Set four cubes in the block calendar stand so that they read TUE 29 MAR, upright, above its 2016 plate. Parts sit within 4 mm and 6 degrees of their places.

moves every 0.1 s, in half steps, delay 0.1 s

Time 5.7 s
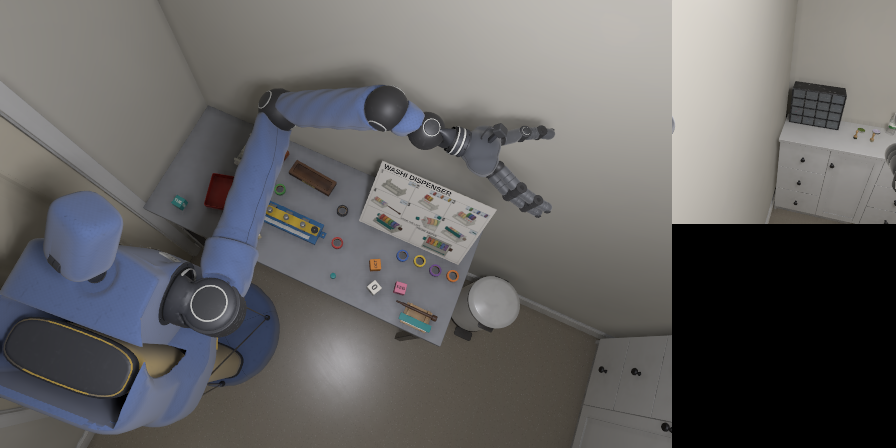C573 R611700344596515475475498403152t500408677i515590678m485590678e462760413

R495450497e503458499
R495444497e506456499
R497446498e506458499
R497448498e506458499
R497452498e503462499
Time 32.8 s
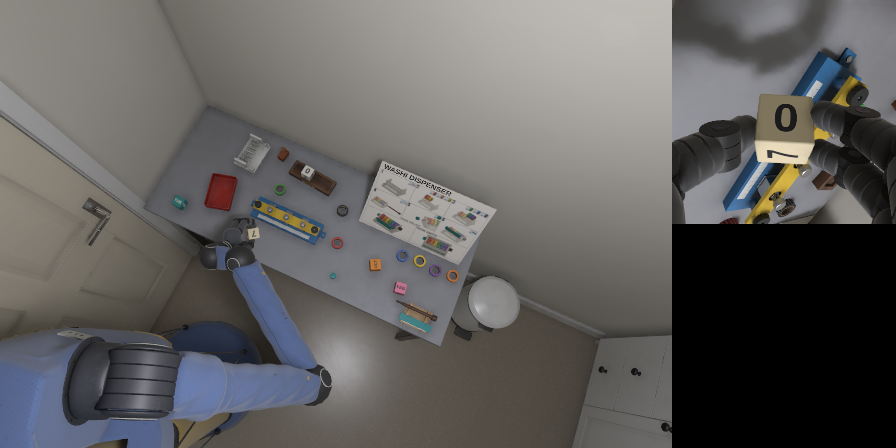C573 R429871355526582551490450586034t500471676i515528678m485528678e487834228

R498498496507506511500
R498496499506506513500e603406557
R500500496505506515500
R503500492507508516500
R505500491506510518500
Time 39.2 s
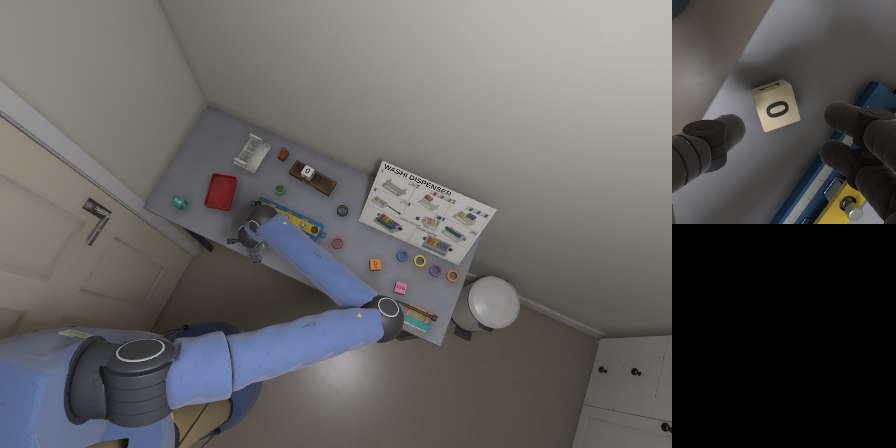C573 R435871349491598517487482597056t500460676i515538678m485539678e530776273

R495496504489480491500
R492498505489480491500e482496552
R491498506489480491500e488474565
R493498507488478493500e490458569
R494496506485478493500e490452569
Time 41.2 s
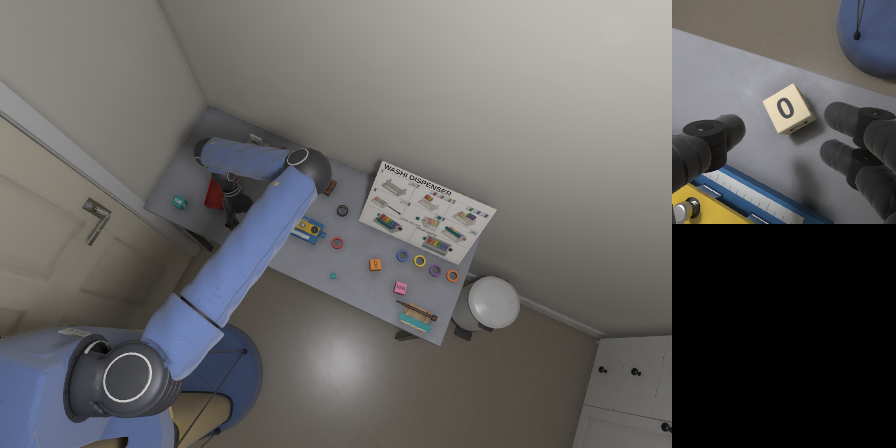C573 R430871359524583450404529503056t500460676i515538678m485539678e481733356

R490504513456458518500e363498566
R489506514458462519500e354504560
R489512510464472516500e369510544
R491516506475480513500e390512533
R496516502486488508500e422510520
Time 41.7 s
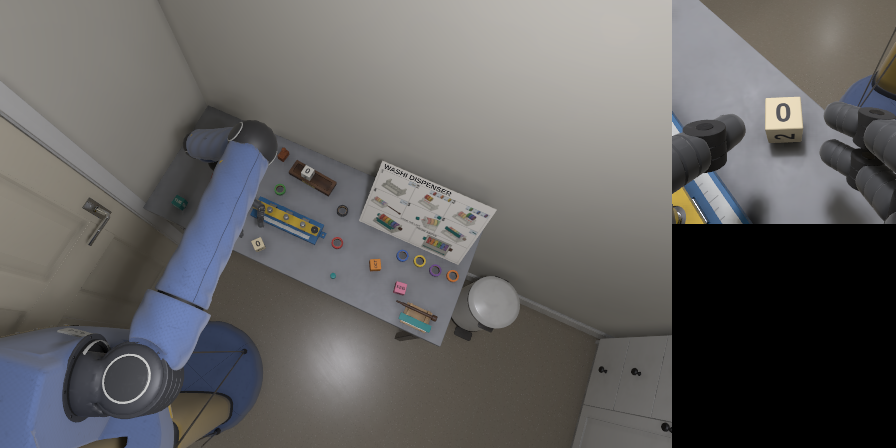C573 R428872363532565431408506462056t500460676i515538678m485539678e448732371

R498510499e453504511
R499504497500498500500
hold
hold
hold
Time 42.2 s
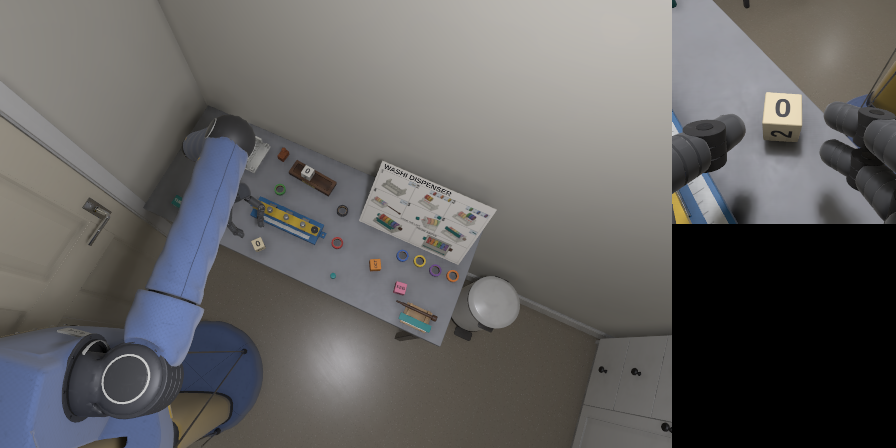C573 R428875363534562429410500457056t500460676i515538678m485539678e438732374

R503512488
R509528477501502498500
R512540470
R513544468i500499500
R512540470t500503500i500497500m500497500
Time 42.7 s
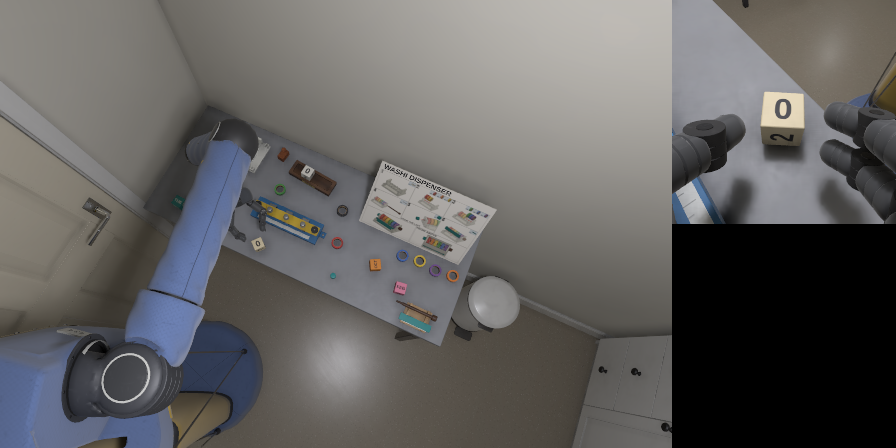C573 R429880360534562429410500457056t500460676i515538678m485539678e439736373

R509532475i500496500
R505520484t500503499i500497499
R502510489t500509498i500492498m500493499
Rt500502500i500498500m500499500
Rt500505499i500495499m500495499
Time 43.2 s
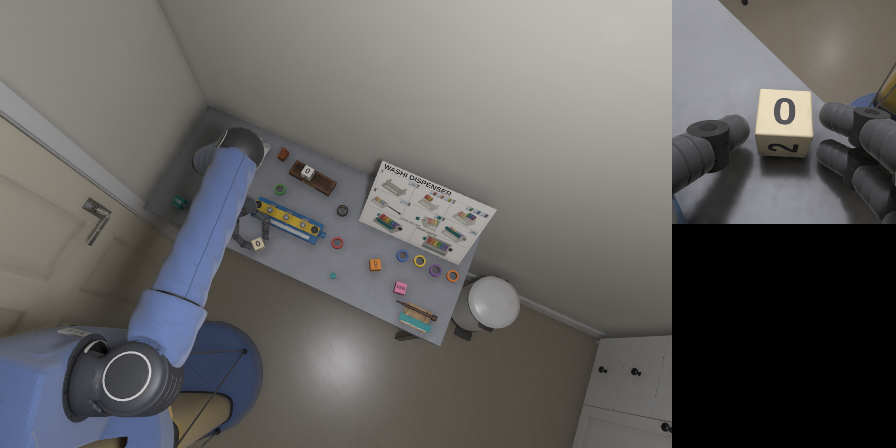C573 R432888355534562429410501457047t500465676i515533678m485535678e442742371

Rt500497501i500503501m500501500
Rt500503501i500496501m500496501
Ri500497501m500496501
Ri500495500
Rt500501500i500495500m500494500
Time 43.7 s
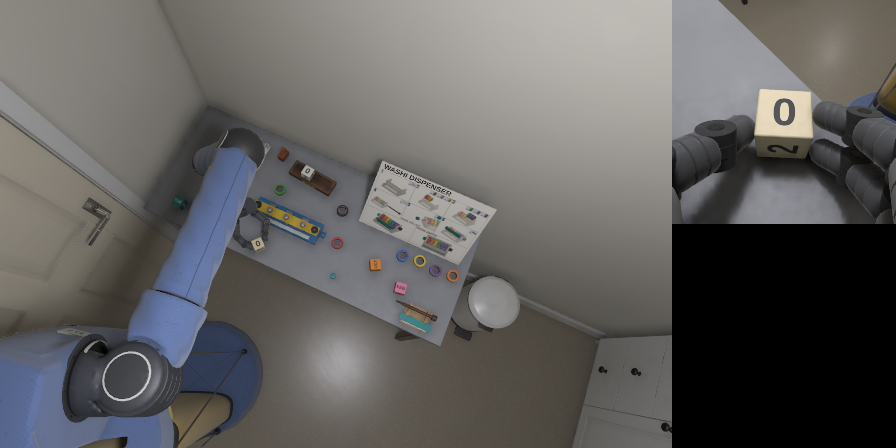C573 R432889355534562429410500457039t500469677i515529678m485530678e442742371

Rt500503499i500497499m500497499
Rt500510497i500492498m500493498
Rt500518494i500488496m500489496
Rt500519494i500487496m500488496
Ri500486496m500487496
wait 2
R498478499
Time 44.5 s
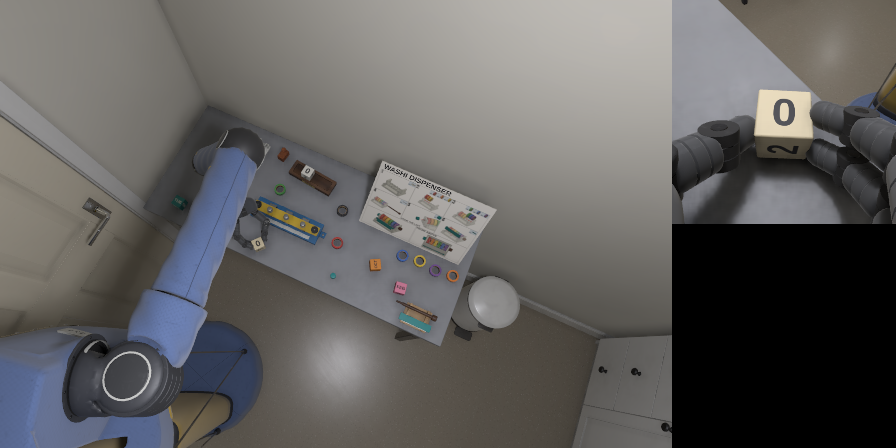C573 R432889355534562429410500457034t500471676i515527678m485528678e442742371

R498456499
R498434499501500498500e511450505
R502422497501502494500e515440502
R507422500508510486500e523440500
R513434498516518474500e528454496
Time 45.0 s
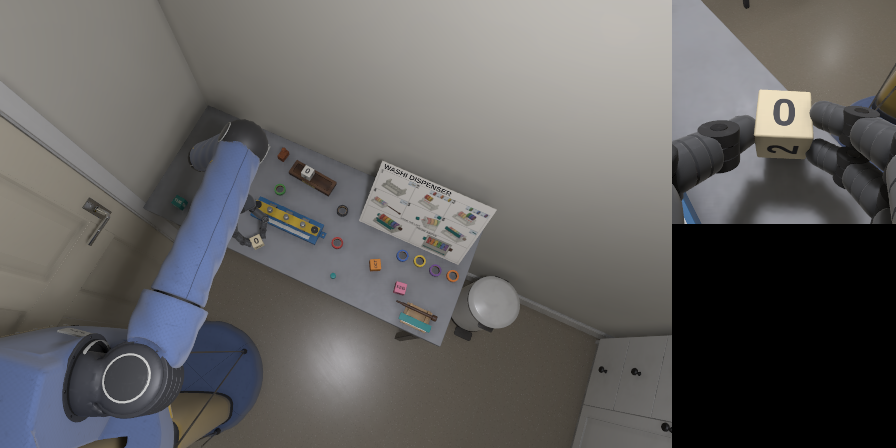C573 R432877355535562430409502458034t500471676i515527678m485528678e446732371

R522452502526528462500
R529468506535536451500e521468497
R538474514541544445500
R539476524545546443500
R542480531546546444500
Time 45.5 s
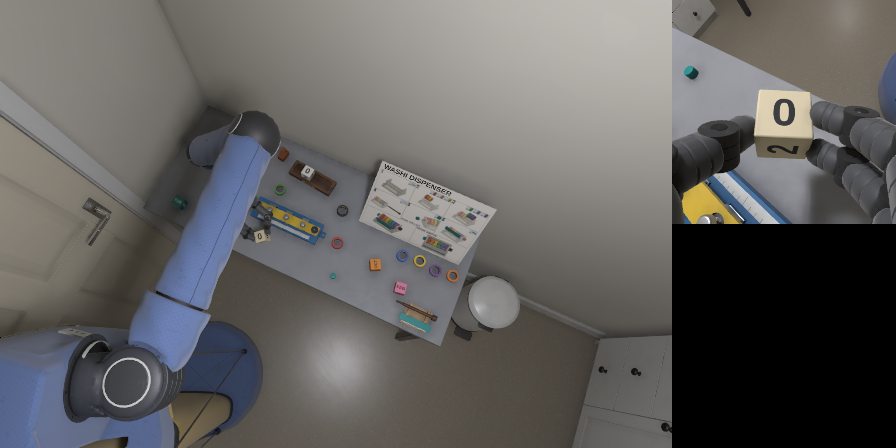C573 R439865357539567437410543490034t500471676i515527678m485528678e455720369

R549482539550548446500e512472496
R549486547552548450500
R552488553552550450500
R555494560553550453500
R560494570556550455500
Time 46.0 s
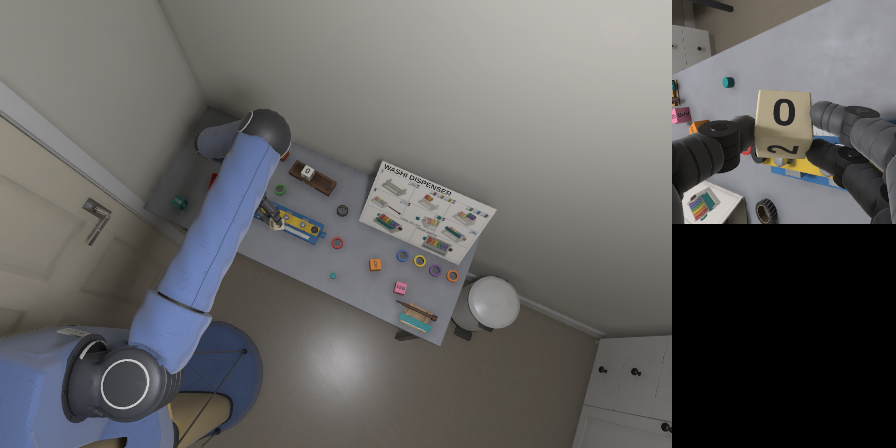C573 R453862368547572449449569551034t500471676i515527678m485528678e461714367

R560498577559550459500e516500493
R564500587560552460500e512506496
R566504595558552463500e511518497
R567508600559552466500
R569512606559552469500
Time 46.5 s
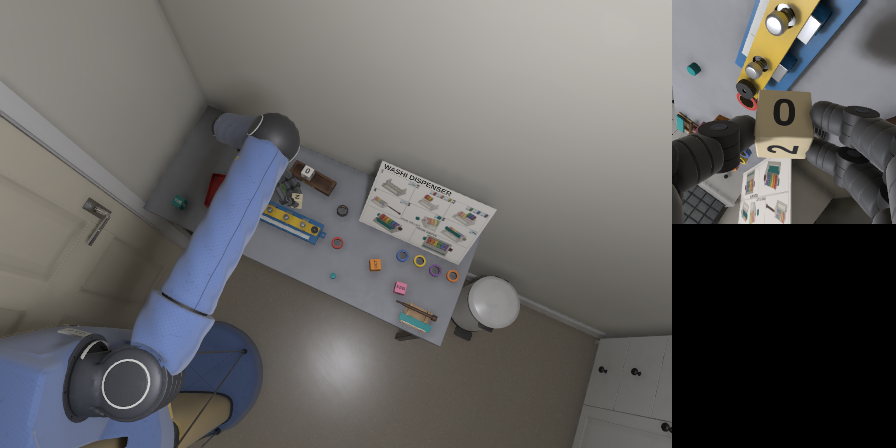C573 R470862391553576463508539592034t500471676i515527678m485528678e466715365

R567514605557548472500
R555522586549538478500
R539532562536526484500
R520542536521512492500
R505548515511504497500
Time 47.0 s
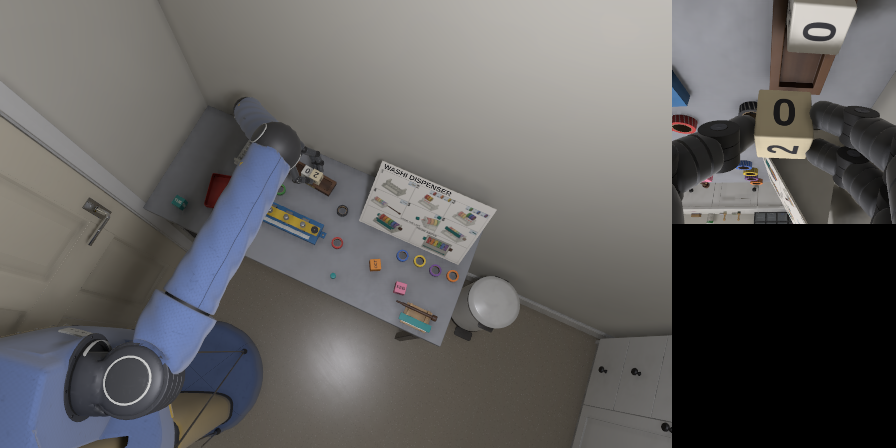C573 R487868415558578474549492587034t500471676i515527678m485528678e465726365

R499542502
R498530496e494544499
R498514496
hold
R498496499
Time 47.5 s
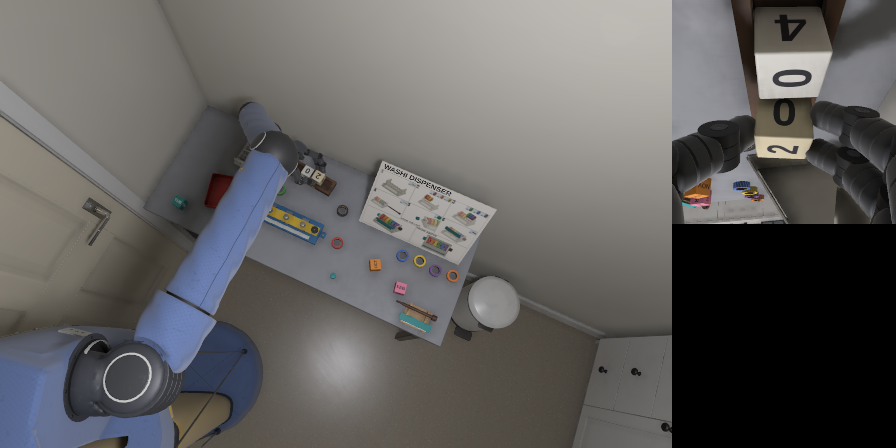C573 R488878418558578476551488585034t500471676i515527678m485528678e464735365

hold
hold
R494500501503498499500
R492502505e492522502
R491502504503498499500e496526500
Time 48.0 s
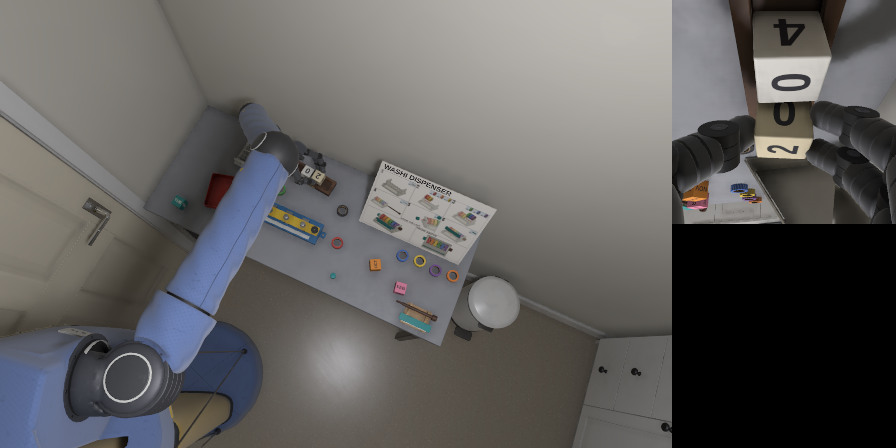C573 R487878418558578478550487585034t500471676i515527678m485528678e464735365

R491502504e496530500
R493504500501500498500e495530497
R496506500e487526502
R497506498
R494504494
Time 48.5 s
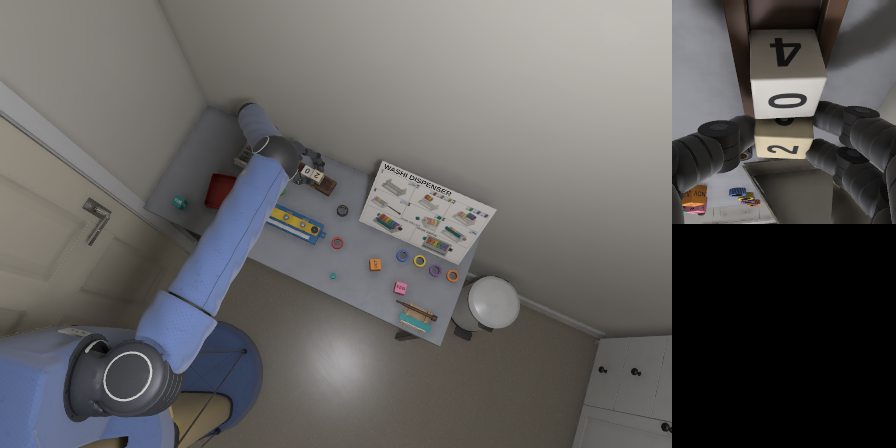C573 R486880420559578479550486585034t500471676i515527678m485528678e464739364

R495500492499500502500
R498498496493500503500
R499500502489500507500
R500502504486500508500
R498502503489500507500
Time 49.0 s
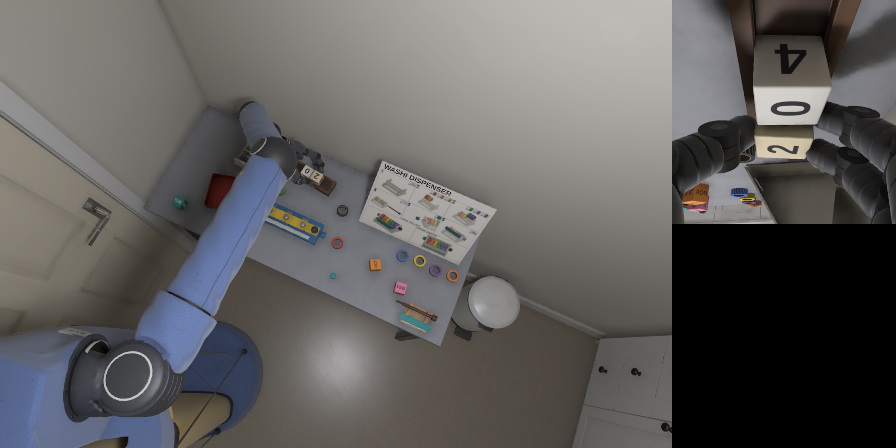C573 R486882419556579474550492586034t500471676i515528678m485528678e462741364

R495500504492500505500
hold
R498496499
Rt500513496i500488496m500489497
Rt500505499i500495499m500496499
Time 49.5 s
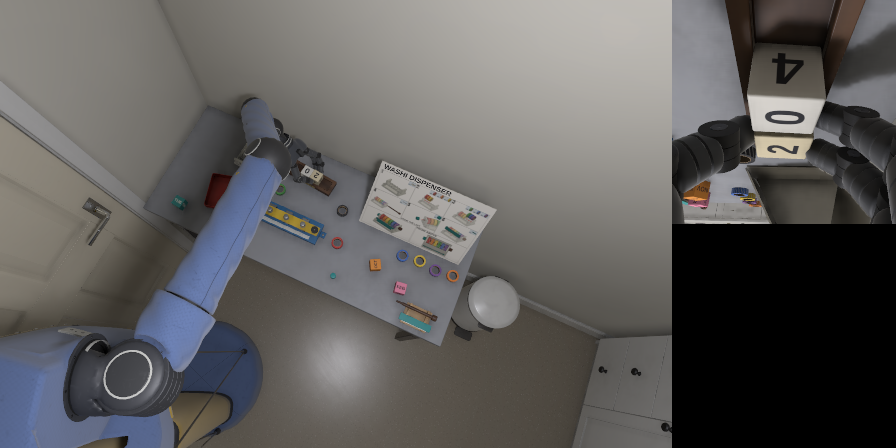C573 R486882420554579470551498586034t500471676i515528678m485528678e459744365

Rt500499500i500501500m500501500
Rt500498500i500502500m500502500
Rt500497500i500503500m500503500
Rt500497500i500504500m500504500
Rt500495500i500506500m500505500
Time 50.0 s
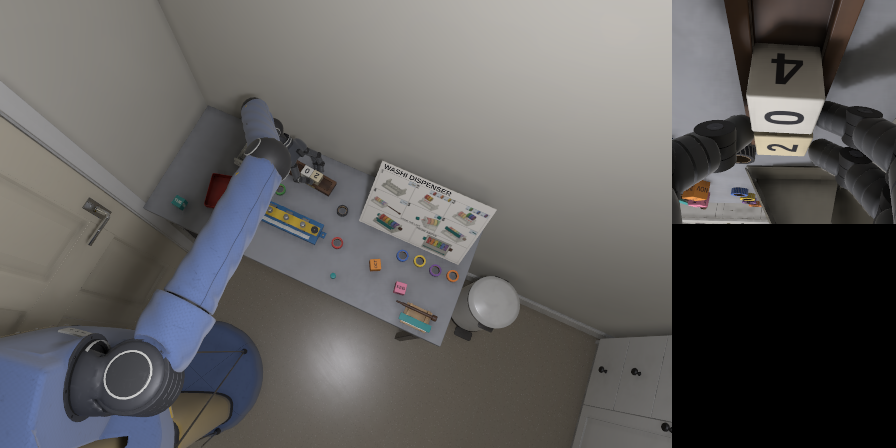C573 R486882421554579470551498586040t500467676i515530678m485530678e459744365

Rt500497500
Ri500503500
hold
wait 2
R493478500t500496500i500503500m500504500
R485456505
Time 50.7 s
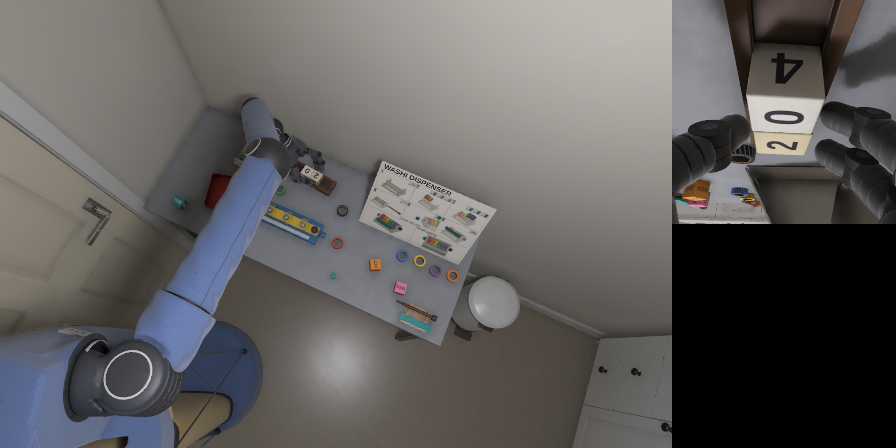C573 R486882421554579470551498586049t500464676i515535678m485535678e459744365

R479430508
R480414506497498501500
R495412490491494506500e516438501
R513420471485488512500e535430489
R543430446480482521500e570434470
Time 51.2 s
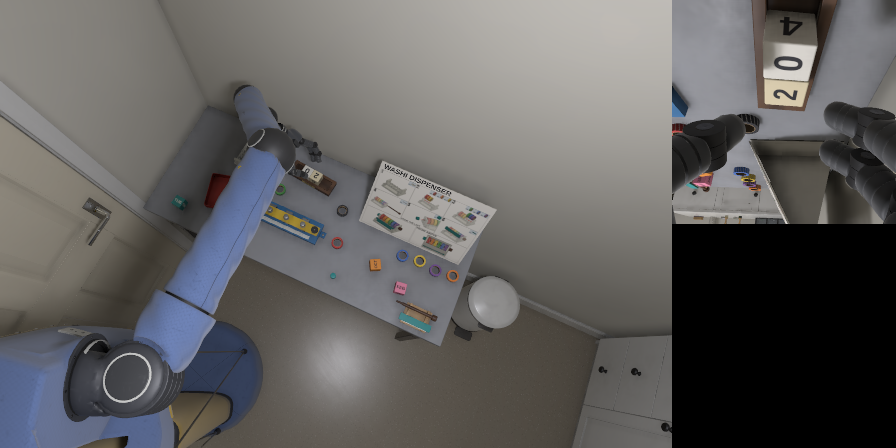C573 R482865421553579470548501588056t500460676i515538678m485538678e463731365

R565442425473476528500e591446455
R579450410470472533500
R580454408469470535500
R581460407471468536500e589466435
R581464407472468537500e584468432
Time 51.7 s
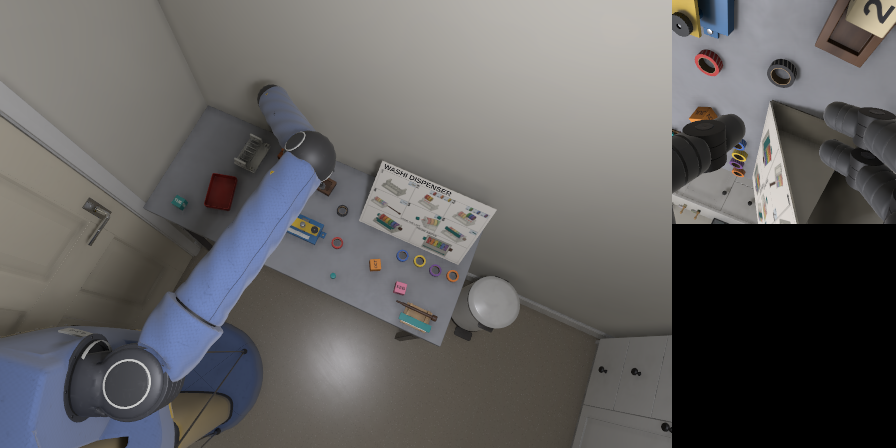C573 R498851403541584463523530593056t500460676i515538678m485538678e488713352

R580472406474468538500
R581480407477468537500
R580488408479468538500
R581492407480468540500e558500437
R578500407482468541500e550504442
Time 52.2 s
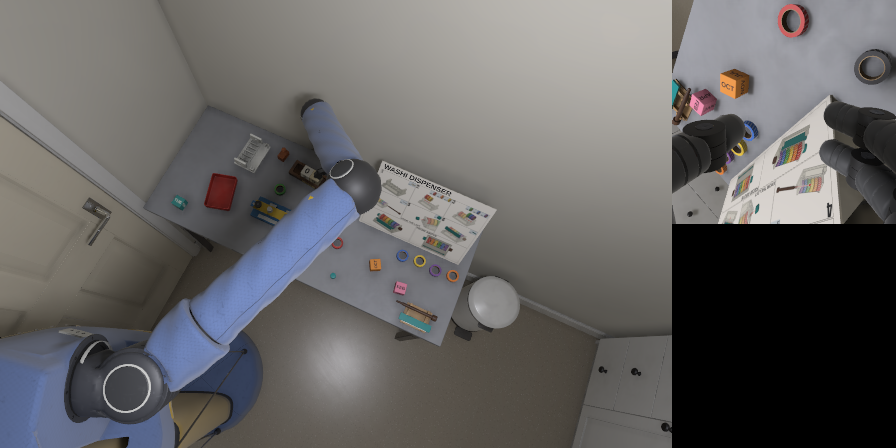C573 R520845378524586455480550584056t500460676i515538678m485538678e511706331

R581504407485468540500e544506445
R578512407486468541500e538514450
R578518407488466542500e536532454
R580524408491466541500e531538458
R580534406491468541500e529550461
